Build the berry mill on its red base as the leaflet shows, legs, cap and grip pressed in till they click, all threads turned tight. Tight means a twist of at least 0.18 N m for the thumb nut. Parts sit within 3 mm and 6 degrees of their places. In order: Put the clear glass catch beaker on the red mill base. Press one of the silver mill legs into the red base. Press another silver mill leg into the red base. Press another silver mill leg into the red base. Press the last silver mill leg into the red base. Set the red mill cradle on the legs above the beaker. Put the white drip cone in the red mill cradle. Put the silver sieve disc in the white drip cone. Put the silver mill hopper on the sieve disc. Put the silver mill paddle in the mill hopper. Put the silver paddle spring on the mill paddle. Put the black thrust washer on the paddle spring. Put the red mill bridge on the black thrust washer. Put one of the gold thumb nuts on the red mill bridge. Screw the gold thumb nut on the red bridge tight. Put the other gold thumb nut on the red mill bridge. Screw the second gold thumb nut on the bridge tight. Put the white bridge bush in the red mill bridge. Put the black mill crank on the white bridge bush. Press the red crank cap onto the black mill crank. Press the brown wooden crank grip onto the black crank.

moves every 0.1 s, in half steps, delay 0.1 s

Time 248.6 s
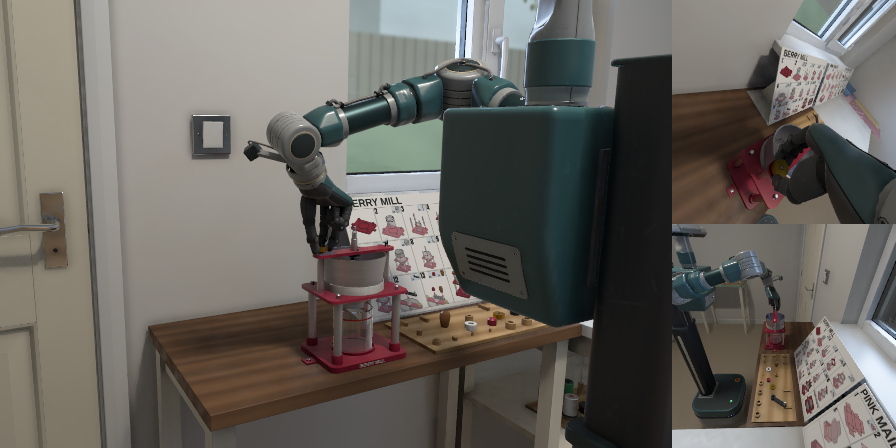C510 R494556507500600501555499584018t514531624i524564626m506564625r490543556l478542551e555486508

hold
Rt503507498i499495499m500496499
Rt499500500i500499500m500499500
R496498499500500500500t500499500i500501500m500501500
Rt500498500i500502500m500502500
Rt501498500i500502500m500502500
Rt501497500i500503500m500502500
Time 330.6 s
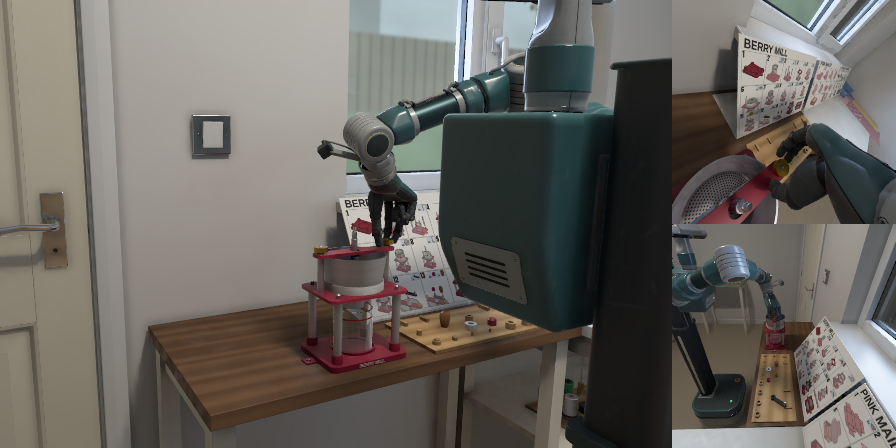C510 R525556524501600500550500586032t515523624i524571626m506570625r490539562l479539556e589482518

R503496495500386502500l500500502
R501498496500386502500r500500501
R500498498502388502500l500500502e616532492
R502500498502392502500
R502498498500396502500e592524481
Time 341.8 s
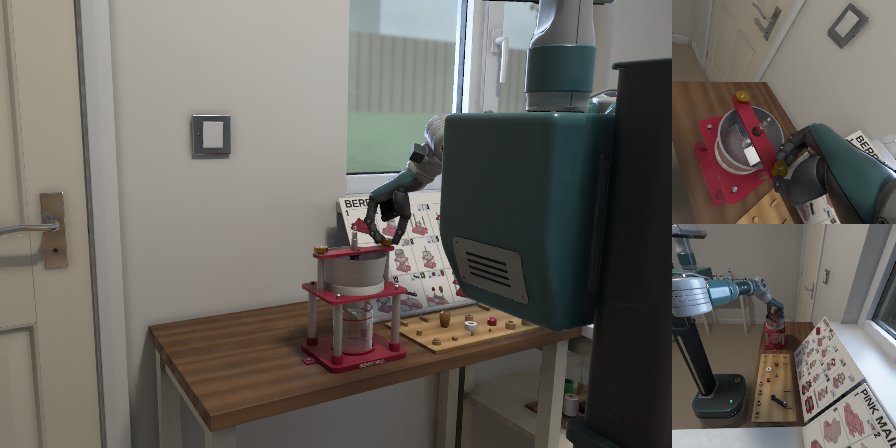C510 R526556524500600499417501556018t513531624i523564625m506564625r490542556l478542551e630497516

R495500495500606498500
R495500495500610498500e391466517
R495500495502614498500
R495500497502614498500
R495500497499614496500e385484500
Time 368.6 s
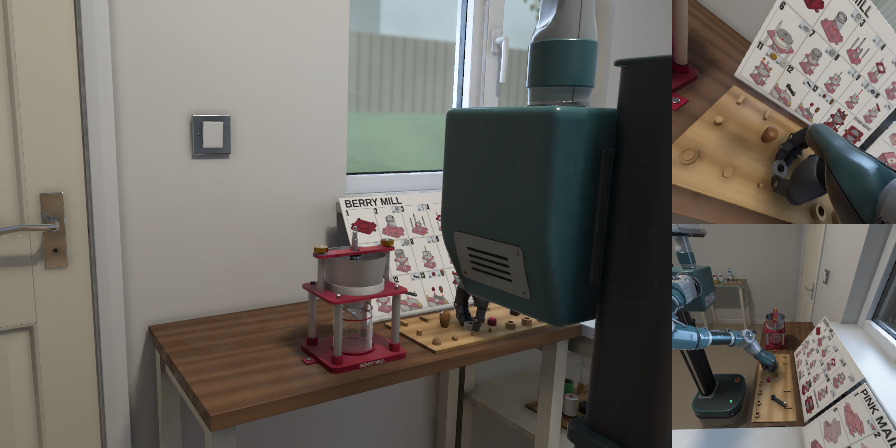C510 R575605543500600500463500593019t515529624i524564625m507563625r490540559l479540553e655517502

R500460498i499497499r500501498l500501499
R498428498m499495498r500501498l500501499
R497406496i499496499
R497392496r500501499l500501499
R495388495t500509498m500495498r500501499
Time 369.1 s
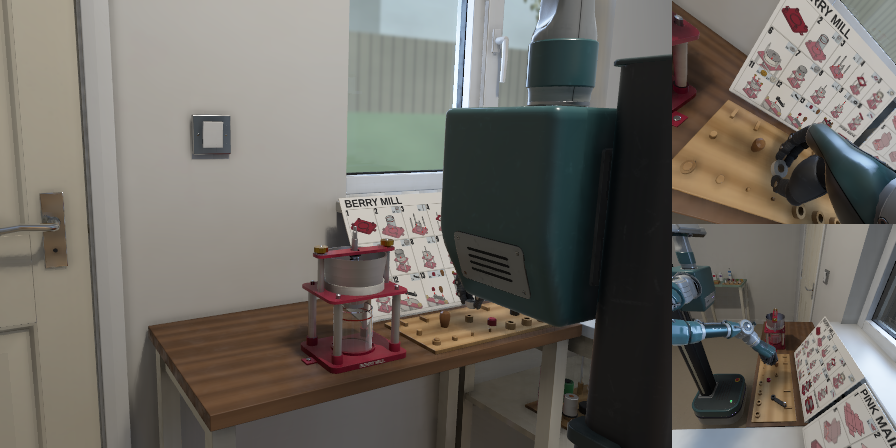C510 R575590542500600500464500593019t515530624i523564625m506563625r490542556l478541551e659515498

R485390492
R469396485
R448408478500498498500e472468529
R428422469500494498500e456462543
R413438463500494500500e439458552
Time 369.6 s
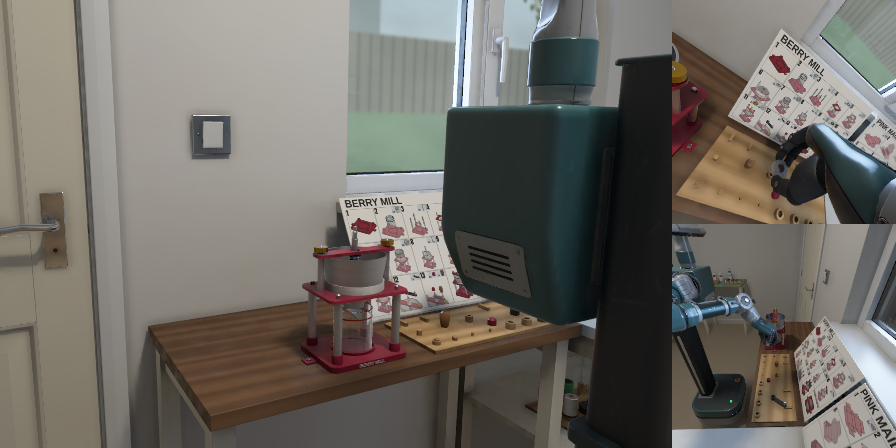C510 R567565539500600500463500593019t515530624i523564625m506563625r490543556l478542551e659510498

R406452458500494500500e428462556
R402458457500494500500
R402460457500494500500
R402462457500494500500
R402460457498494500500e403458538
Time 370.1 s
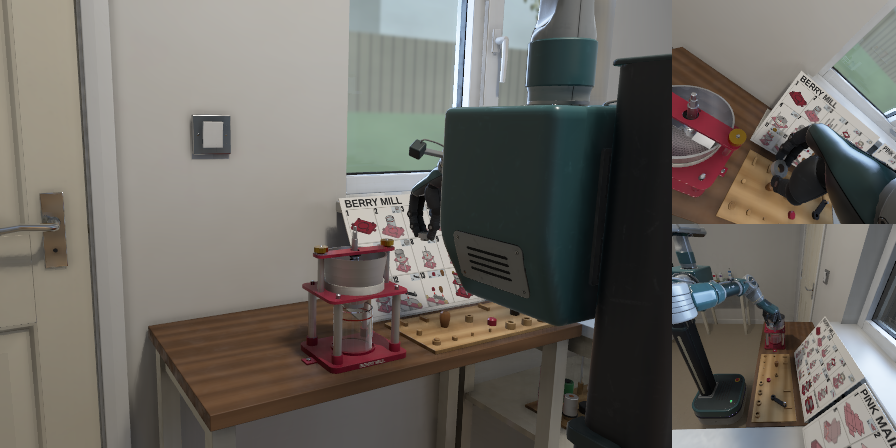C510 R544553530501600501458500591019t515530624i523564625m506563625r490543556l478542551e639499512

R402462457498494500500e399458530
R400460457500494500500e399460524
R404464459500494500500e399466516
R411464462500494502500
R428478467
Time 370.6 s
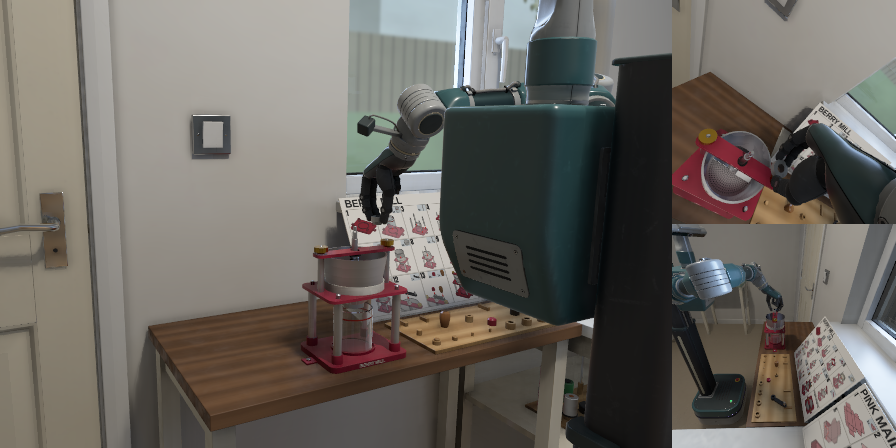C510 R519544520501600500453500588019t515530624i523564625m506563625r490543556l478542551e613489520

R447494474
R469508485500498500500
R487506492
R497502496
hold
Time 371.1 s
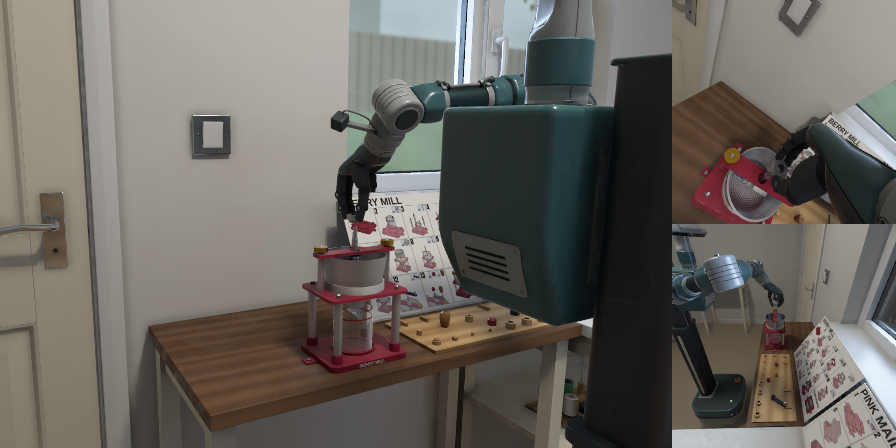C510 R509543516500600500452500588019t515530624i523564625m506563625r490543556l478542551e600487521

hold
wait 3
R500508498
R502518498502500500500
R501524496
R499524496502500498500
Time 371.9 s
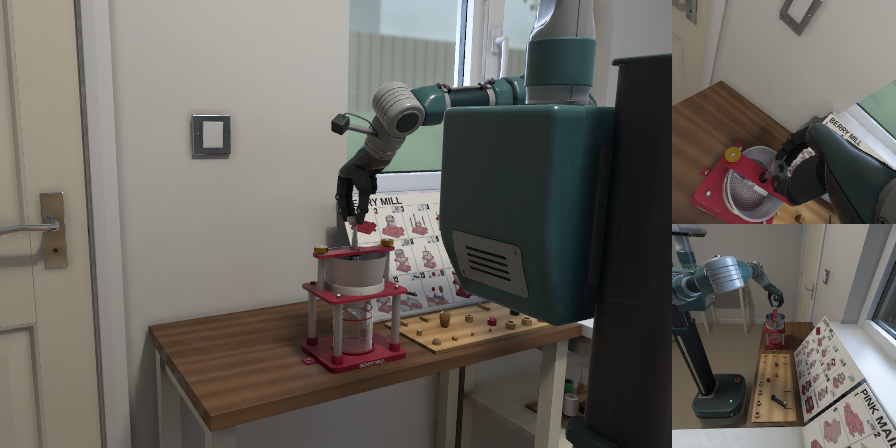C510 R510545516500600501452500588019t515530624i523564625m506563625r490543556l478542551e600488521

R499524496502500498500
R500522498
R501512496502500500500e500500500
R499504496
R499504496
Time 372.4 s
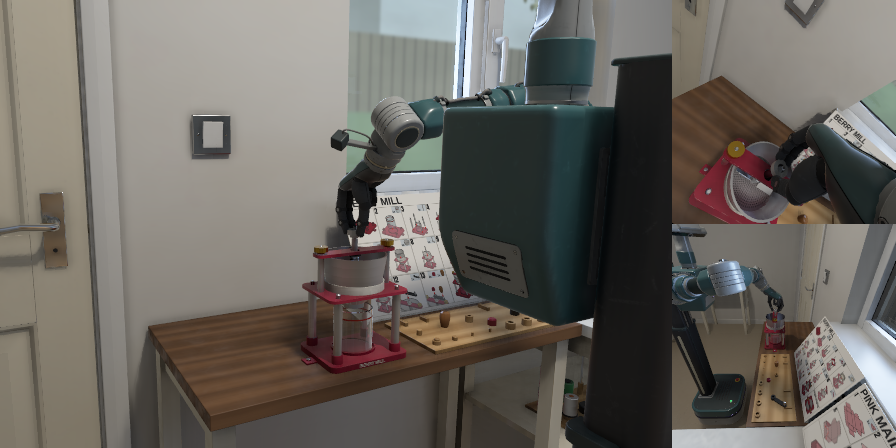C510 R510550516501600502452499588019t515530624i523564625m506563625r490543556l478542551e599490522

R500510498
R500512498
R500512498
hold
hold
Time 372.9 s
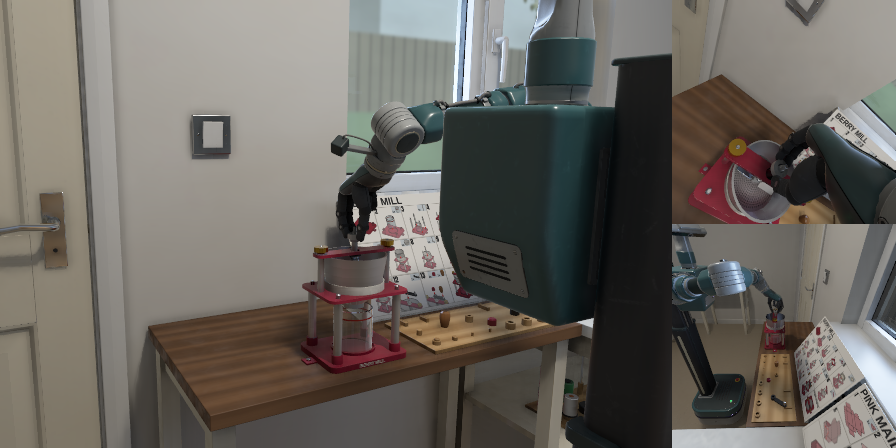C510 R510552516501600502452499588019t515530624i523564625m506563625r490543556l478542551e599491522

hold
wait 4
R499510496
R501518494502500500500
R503516493
R501506496
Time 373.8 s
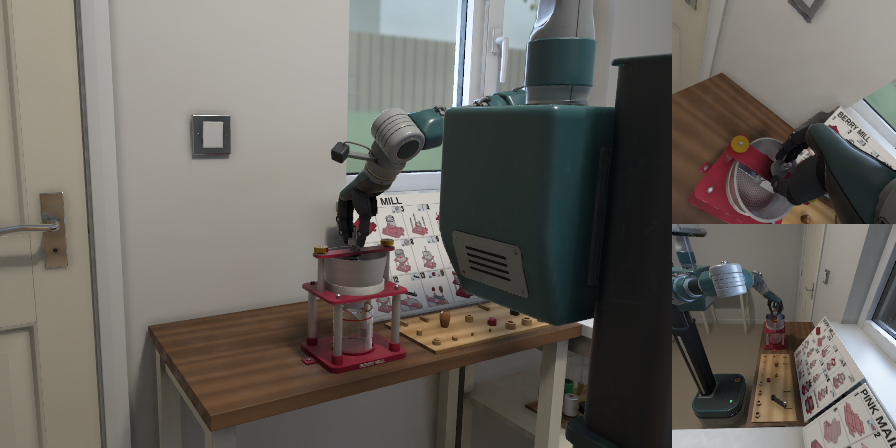C510 R510555516502600503452498588019t515530624i523564625m506563625r490543556l478542551e599492522

R500504498
R500506498
R499508496
R499508496
hold
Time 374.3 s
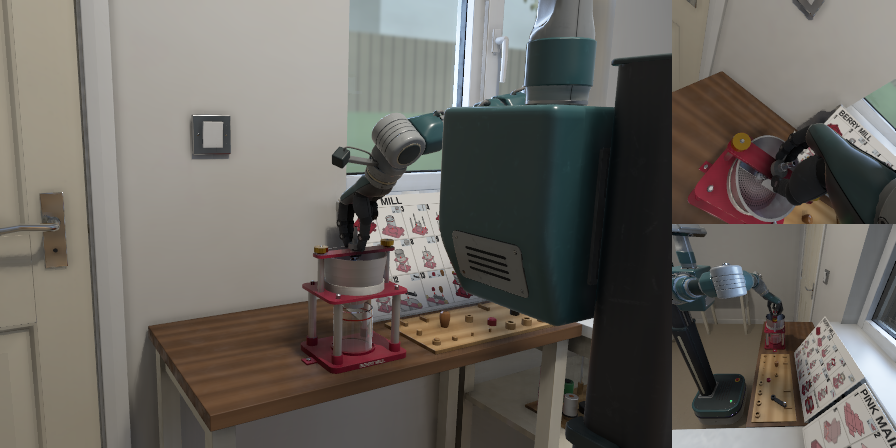C510 R511557516502600503452498588019t515530624i523564625m506563625r490543556l478542551e598493522

hold
hold
Rt500505499i500498500m500497499
Rt500499500i500499500m500499500
Ri500501500m500501500
Rt500499500i500502500m500502500
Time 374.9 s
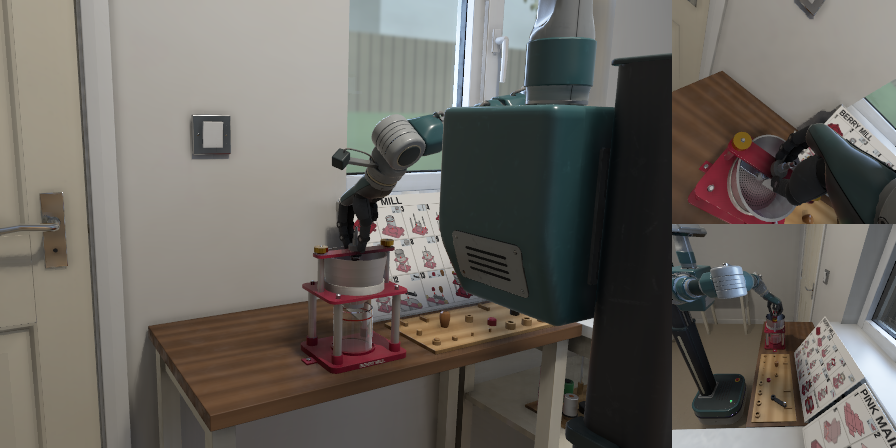C510 R511557516502600503452498588020t515529625i524564625m506563625r490543556l478542551e598493523

Rt500499500i500503500m500503500
Rt500498500i500503500m500504500
Rt500493500i500507500m500510501r500500503l500499503
Ri500505500m500511501r500499504
Ri500504500m500507501r500498507l501498506
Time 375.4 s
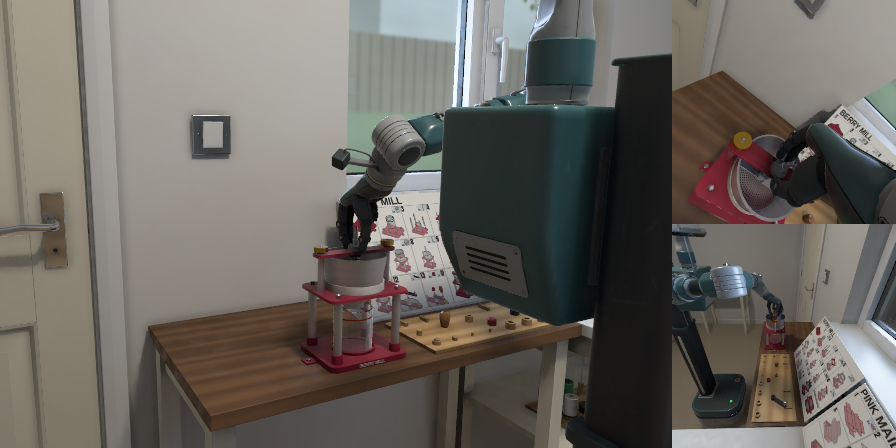C510 R511557516502600503452498588028t515525625i524568625m506567625r490543556l478542551e598493523

Rm500501500l500499503
Rr500500503l500500503
Rr500500502l500500502
Rr500500502
hold
Rr500500502l500500501
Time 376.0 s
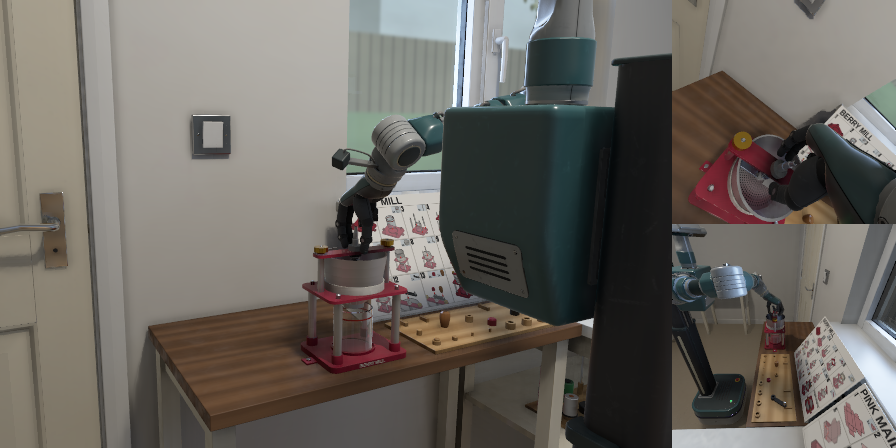C510 R511557516502600503452498588038t515520625i524572625m506573625r490541565l478540558e598493523

Rr500499501
R498490498
R498474498l501499501
R499454496
R499442496e509468491
R499450496
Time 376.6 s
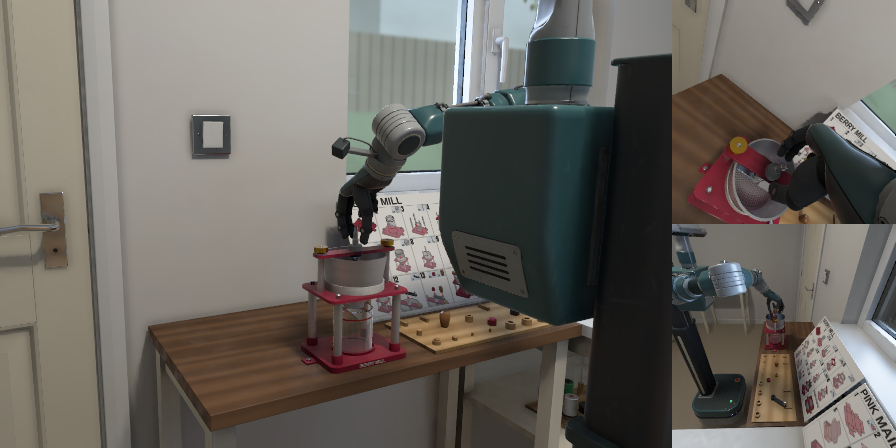C510 R511551516502600503452498588038t515520625i524572625m506573625r490540566l479539559e599491522

R497472496
hold
hold
R500500498
R502496498t500503500i500498500m500497500
R515472506500494500500t500505500m500498500
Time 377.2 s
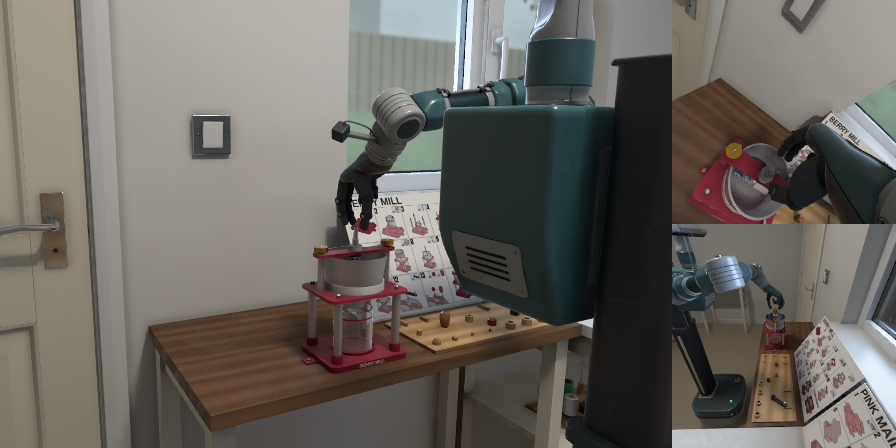C510 R510546516502600503452498588038t515520625i524572625m506573625r490540566l479539559e600487521

R533454515500488500500t500503500
R560478531500480500500t500504500i500499500m500498500
R580520542500476500500t500499500m500499500e618538489
R591550548500472500500e628550480
R591554548500470500500
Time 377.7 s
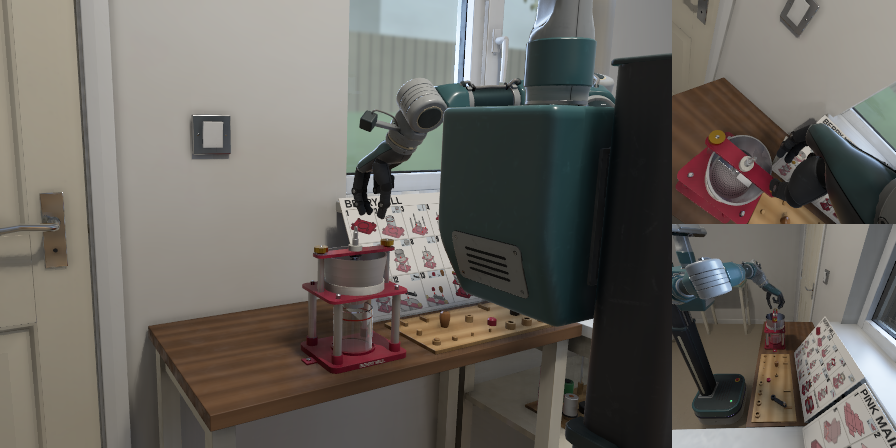C510 R521543522501600503441499581030t515525625i524570625m506570625r490540566l479539559e617490519

R588554545500470500500
R588554545500472500500
R588554547500472498500
R589554549500472498500
R589554549500470500500
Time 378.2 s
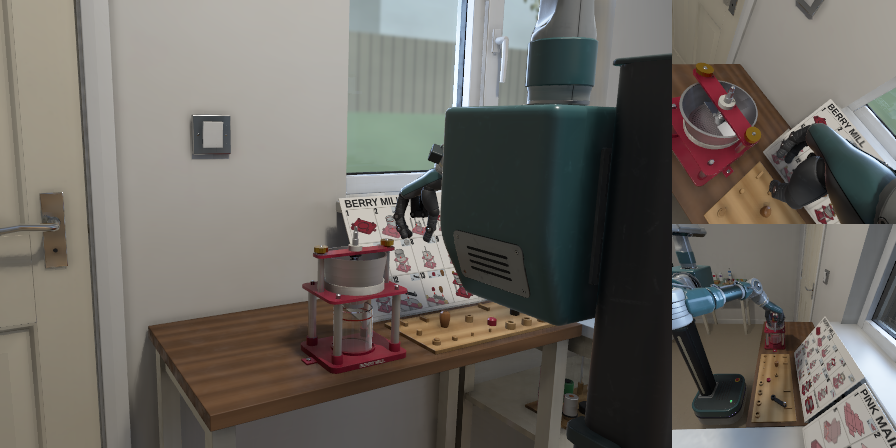C510 R544557534501600502423500564032t515523625i524570625m506570625r490540566l479539559e645503509

R588554547500470500500
R588554547500472500500
R588554547500472500500
R591554548500470500500
R591554548500470498500
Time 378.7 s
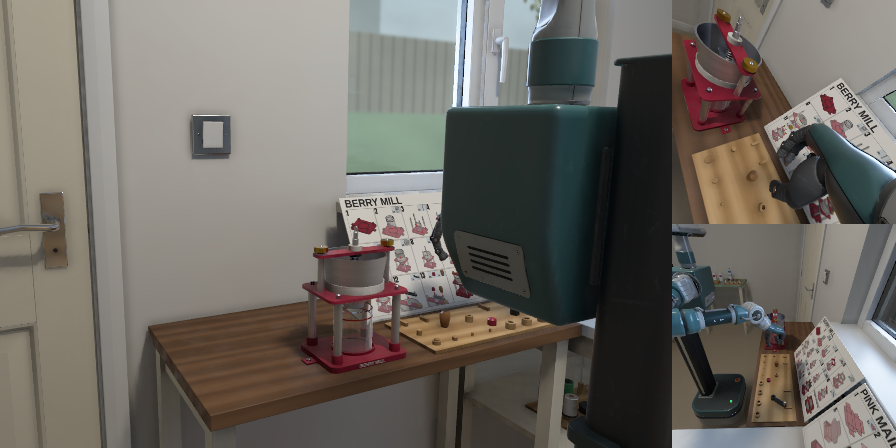C510 R566571546500600501409500542032t515523625i524570625m506570625r490540566l479539559e660511497

R588554547500470498500
R586554547500470500500
R588552547502470500500e495506509
R588552545502470500500e486506516
R584550543500472498500e477506524
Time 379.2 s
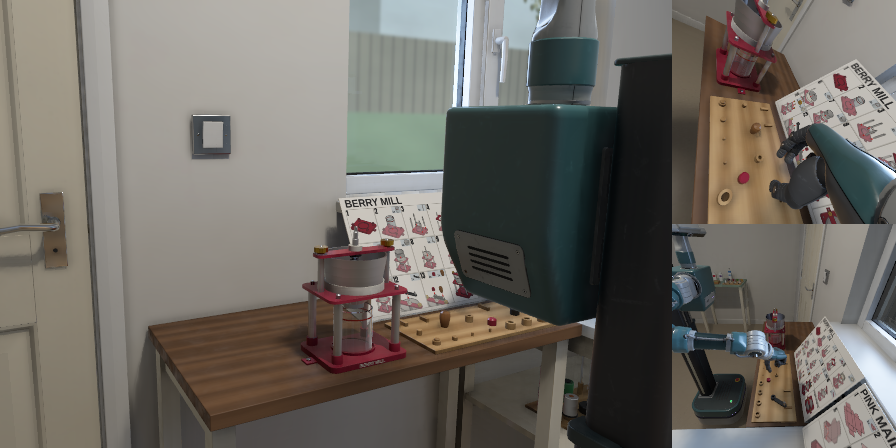C510 R589585559500600500402500518032t515523625i524570625m506570625r490540566l479539559e662514495

R575548539500474498500
R555546530500480498500
R535542517502488500500
R515526506502494500500
hold
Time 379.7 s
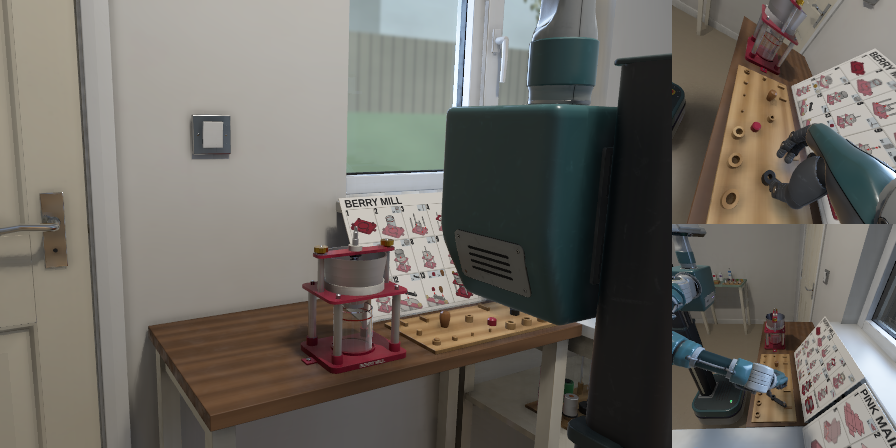C510 R606597568500600499400500499032t515523625i524570625m506570625r490540566l479539559e656517501

hold
hold
hold
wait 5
R499496496
hold
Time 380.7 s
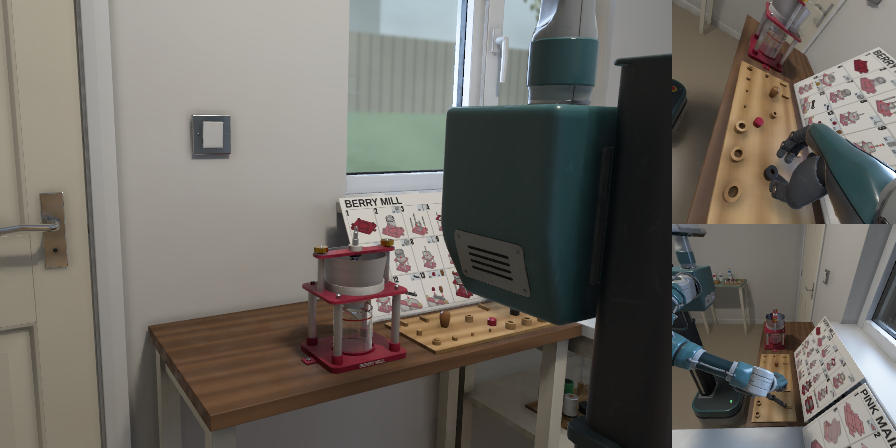C510 R607598568500600500400500498032t515523625i524570625m506570625r490540566l479539559e656518502

hold
R497498496
hold
R497506496
R499522496498502500500
R499532496
R500532498500502500500
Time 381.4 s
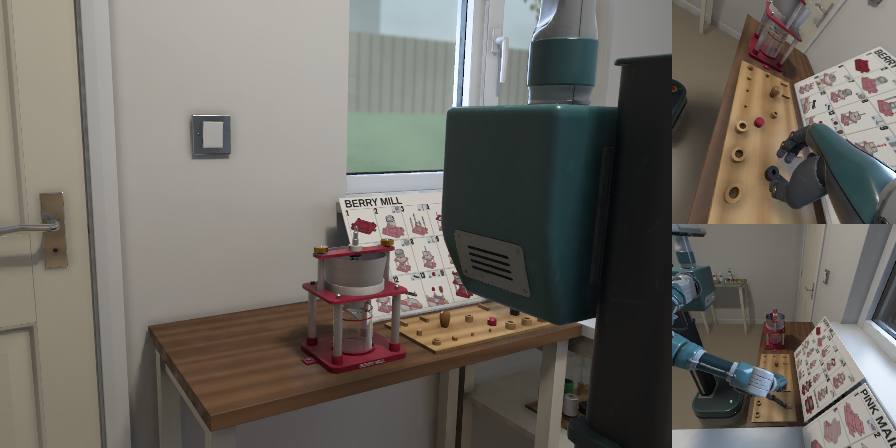C510 R606600568500600500400500498032t515523625i524570625m506570625r490540566l479539559e655518502

R500522498
hold
hold
hold
Rt500503500i500498500m500497500
Rt500506500i500496500m500495500
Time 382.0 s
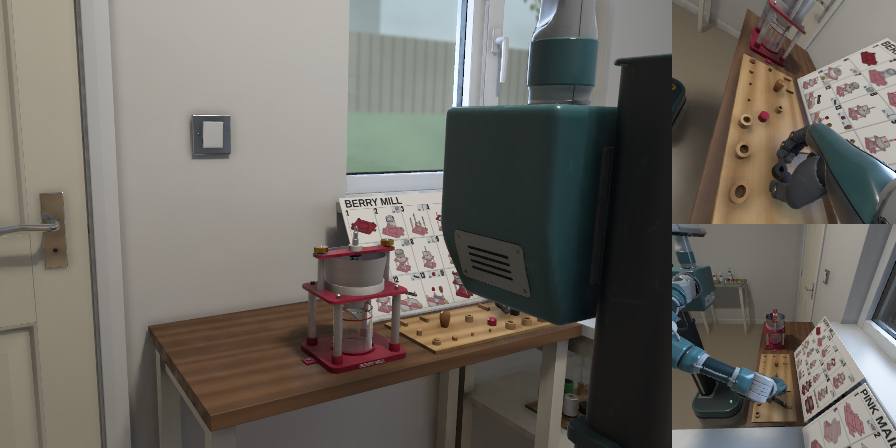C510 R607605568500600500400500499032t515523625i524570625m506570625r490540566l479539559e654520503

Ri500496500
Rt500505500i500495500m500495500
Rt500505500i500496500m500495500
Ri500495500m500495500
Rt500500499i500495500m500499500
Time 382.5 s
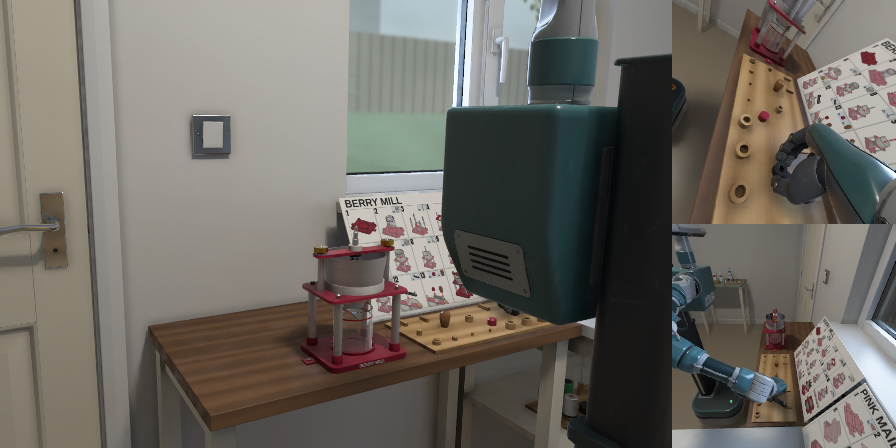C510 R607605568500600500400500499019t515530625i524564625m506563625r490540566l479539559e654520503

Rt500500499i500495500
Rt500504499i500499500m500498499
Rt501511498i499499499m500495498r500501499l500500499
Rt501512498i499499499r500500497l500500497
Rt501511497i499496498m500494498l501500497
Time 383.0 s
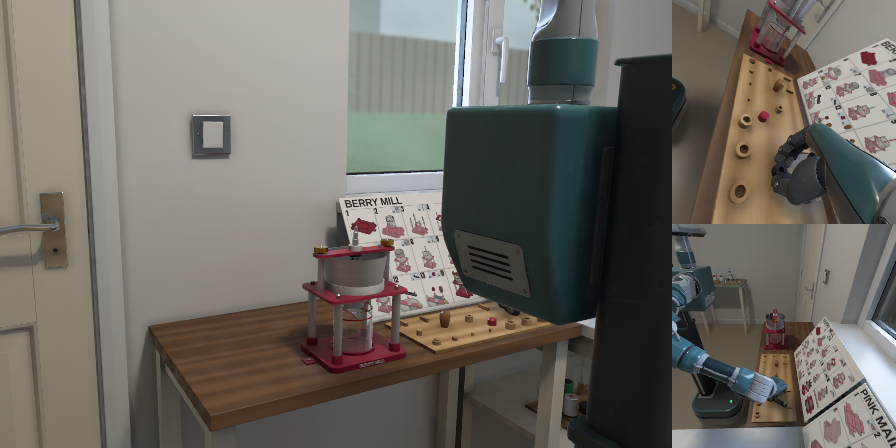C510 R607605568500600500400500499017t515530624i524561626m506562626r490540566l479539559e654520503

Rt501511497i499495498r500500497
Rr500500497l501501497
hold
Rr500500497
R499494496m500493497r500500497l500500498
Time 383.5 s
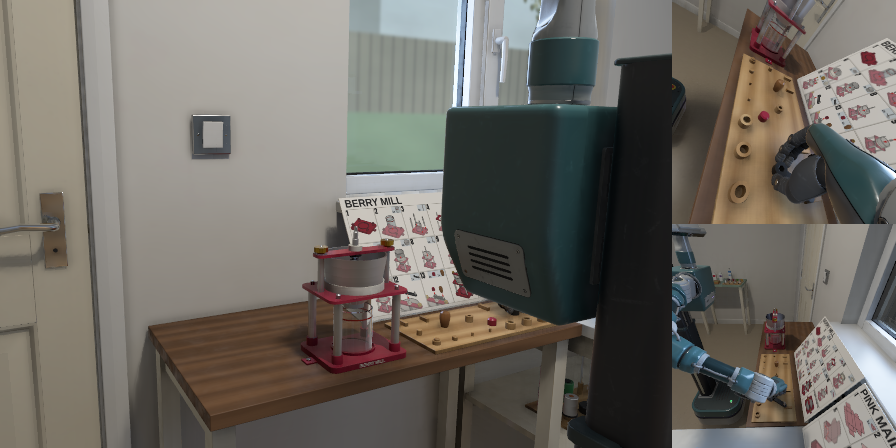C510 R607605568500600500400500499015t515532624i523562625m506562626r491540561l479540554e654520503

R497472496
R491446493500502500500
R466430479500510500500t500511497r499501498l500501498
R439428463498516500500
R420432454498520502500e523478480
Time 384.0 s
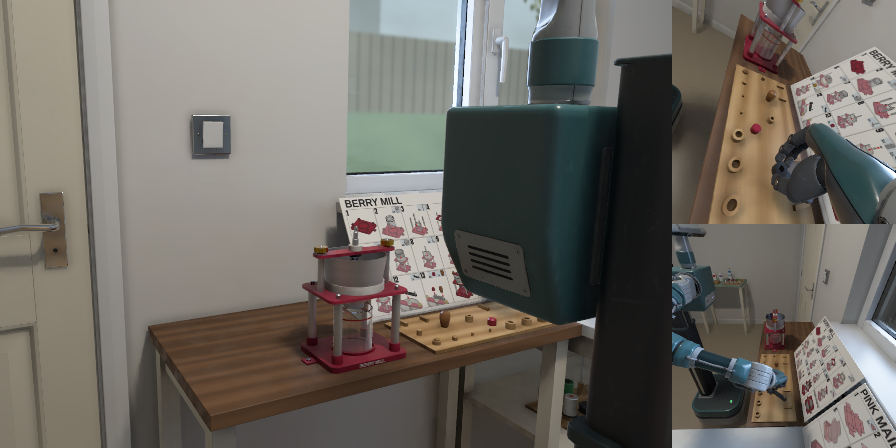C510 R603595566500600499400500504015t516532624i523561625m506562625r490540557l479540552e657517500

R414438453496522503500t500512497i500495499r500502499l500501499e518482483
R411442451496524503500e513488490
R411444449496526503500t500514496i499494499m500492497e507492493
R413442449498524502500t501515495i499494498r500501499e501490496
R413442447496524503500e494488503
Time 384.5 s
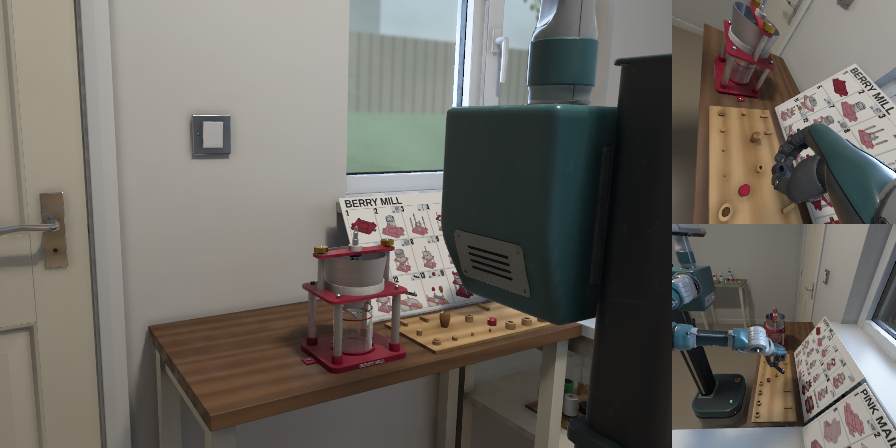C510 R581580554498600497403499524015t515532625i524561625m506562625r490542556l478542551e661513496

R411442449496524503500e488484512
R411442449496524503500
R411442449498524502500
R411444447496524503500
R411442449497524505500
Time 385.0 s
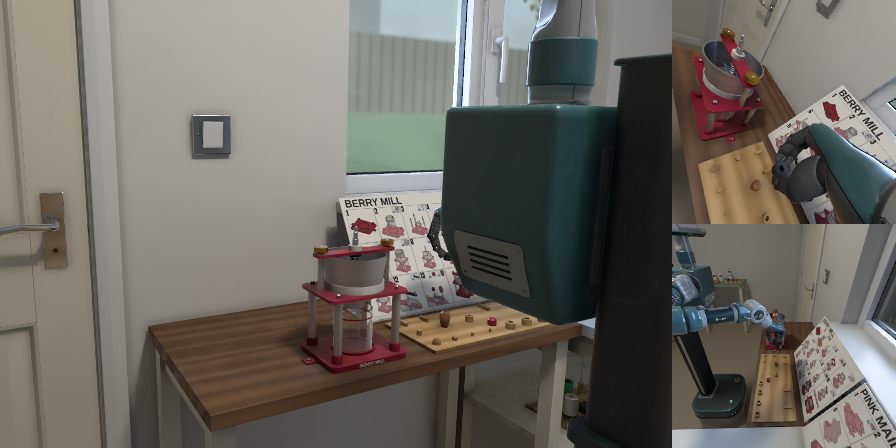C510 R559566542496600496410498543015t515532624i524561625m507562626r490543556l478542551e658509499

R413442449496526503500e453466538
R413442449496526503500e440462542
R411442447496524503500e432458543
R411444449496524503500e423454541
R411444449498524502500
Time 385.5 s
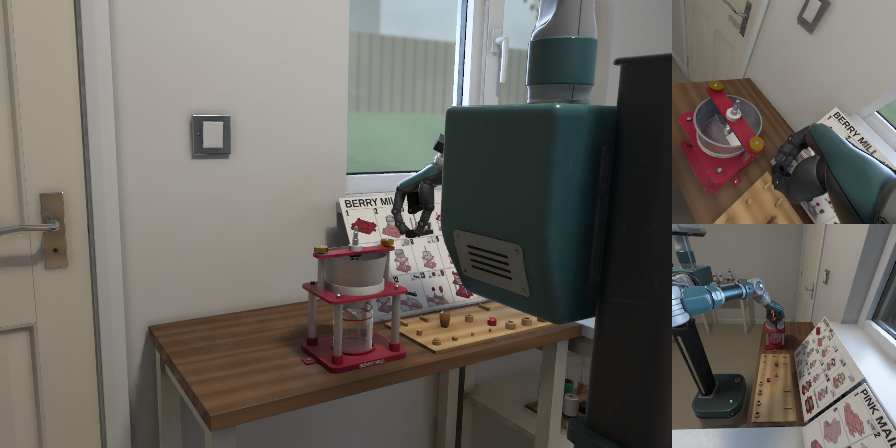C510 R537551530493600495421498561015t515532624i524561625m507562626r490543556l478542551e644501510

R413444449498524502500
R413444449498524502500
R415454451496524501500
R424468453496522501500e405454513
R448500468498514502500
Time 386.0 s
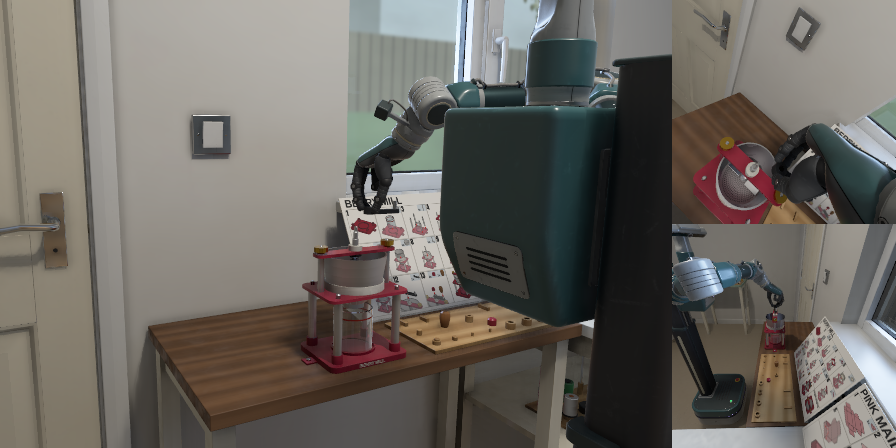C510 R515539518491599494435498576015t515532624i524561625m507562626r490543556l478542551e620488518

R475528484
R495532495500502500500
Rt501514496m499491496
hold
hold
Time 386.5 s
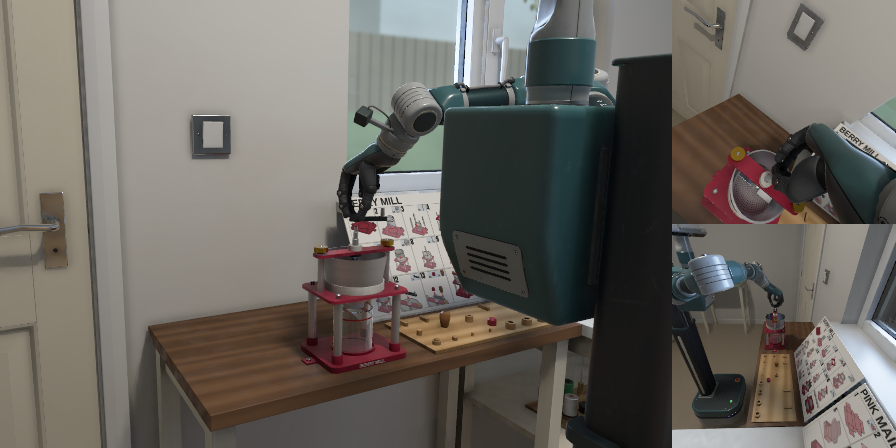C510 R510542516490599495439498579015t515532624i524561625m506562625r490543556l478542551e610486519

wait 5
R500500498
hold
hold
R499500496
hold
hold
R499506496504502499500
R499512494506504499500
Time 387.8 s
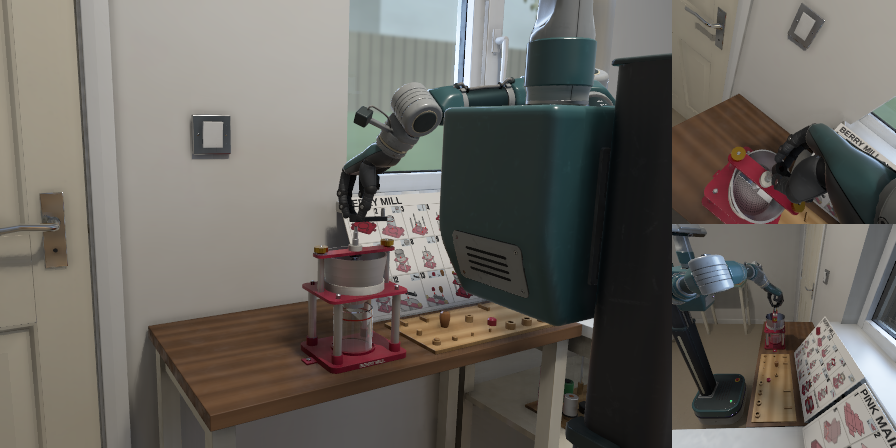C510 R510542516490599495439498579015t515532624i524561625m506562625r490543556l478542551e611486519

R499512494506504497500
hold
R500504498
R500506498
R499508496
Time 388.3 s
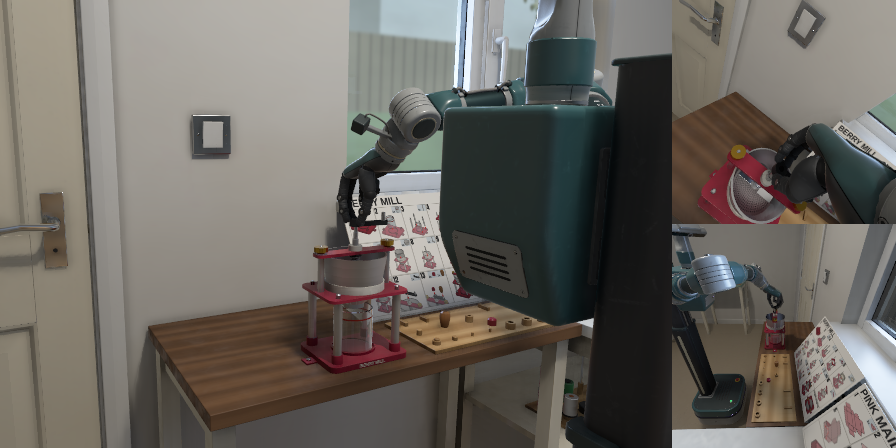C510 R510545515491600498441496581015t515532624i524561625m506562625r490543556l478542551e609487520

R499506496
R499504496
hold
hold
hold
R500506498
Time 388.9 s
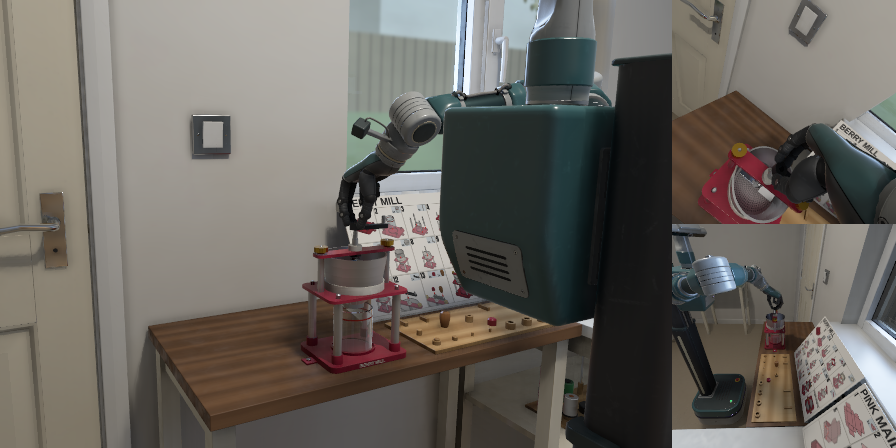C510 R510546515491600498441496581015t515532624i524561625m506562625r490543556l478542551e608487520

R500514498
R499520496
R497520496
R497516496
hold
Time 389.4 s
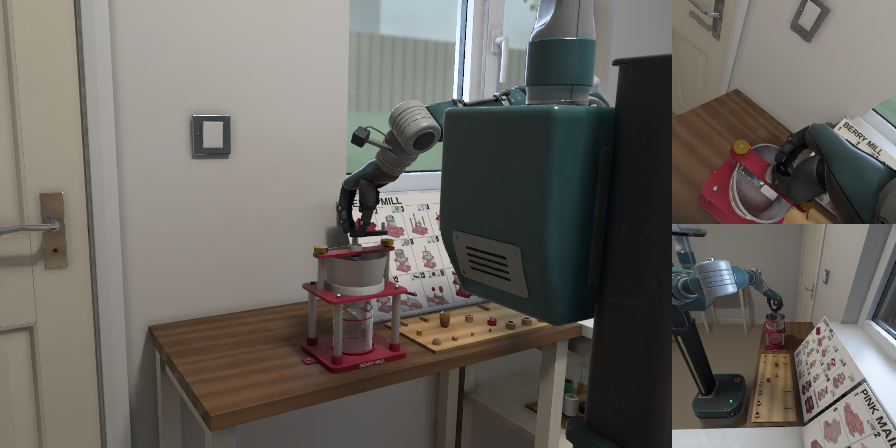C510 R510550515491600498441496581015t515532624i524561625m506562625r490543556l478542551e608489521

R499502496
hold
hold
hold
R500500498500492500500
R500500498500484500500
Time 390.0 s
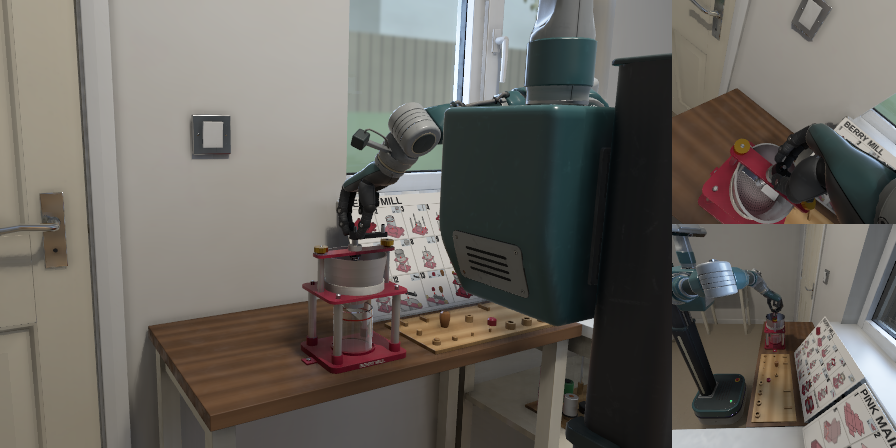C510 R510551515491600498441496581015t515532624i524561625m506562625r490543556l478542551e608490521

Re516504499
R500500498500494502500
hold
hold
R499500496
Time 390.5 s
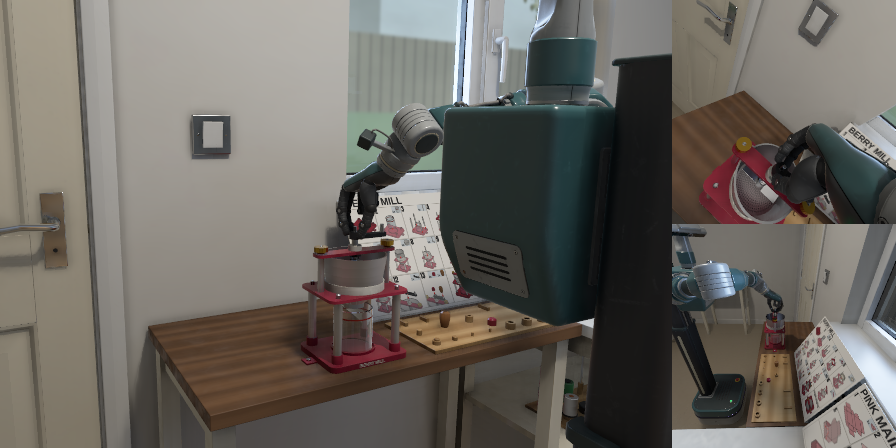C510 R510551516490600497435496576015t515532624i524561625m506562625r490543556l478542551e610491521

hold
hold
R499502496
hold
R499502496500500498500
hold
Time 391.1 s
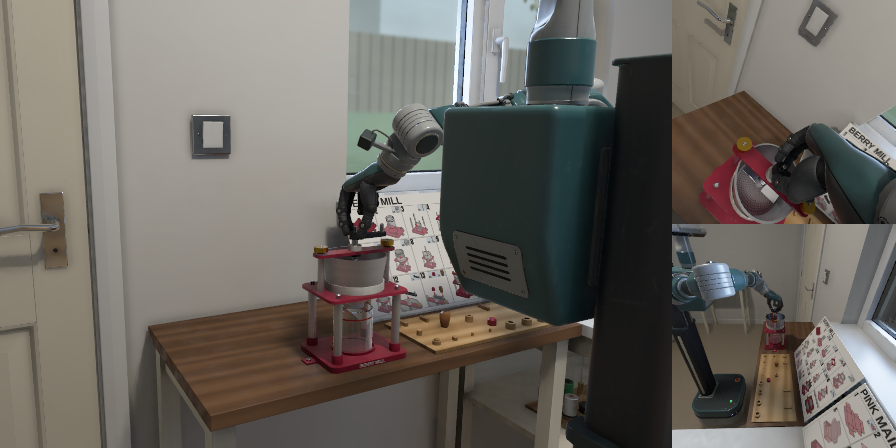C510 R510551515490599497435496576015t515532624i524561625m506562625r490543556l478542551e610491521

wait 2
Rt501511497i499496499m500494498
Rt500504499i500499499m500498499
R499500496t500499500i500501500m500501500
Rt500499500i500501500m500501500
Rt500498500i500502500m500502500
